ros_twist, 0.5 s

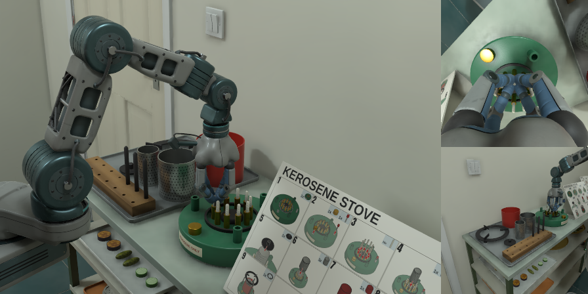R 451 -269 118, 0 0 -100, 100 -6 0, 3, tips 0 -11 156, 11 0 157, 0 11 157, -11 0 157. Camera -439 -1031 752, 70 59 -40, 65 -76 2

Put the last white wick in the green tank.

twist: {linear: {x: 0.000, y: 0.000, z: 0.000}, angular: {x: 0.00, y: 0.00, z: 0.00}}
gripper: {position: 0.010}
thumb: {thumb_x: 0.000, thumb_y: -0.015, thumb_z: 0.004}
index: {index_x: 0.023, index_y: 0.000, index_z: 0.009}
middle: {middle_x: 0.000, middle_y: 0.021, middle_z: 0.009}
ring: {ring_x: -0.023, ring_y: 0.000, ring_z: 0.009}
